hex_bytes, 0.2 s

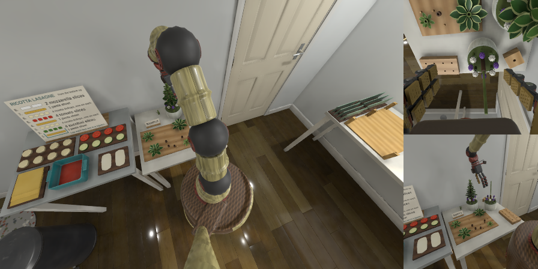R -144 637 684, 28 96 1, -28 7 96, 112. Base. Camera 959, 0 86 51, 100 0 0

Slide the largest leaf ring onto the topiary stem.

9087EC95F7C17FC63E235800800800
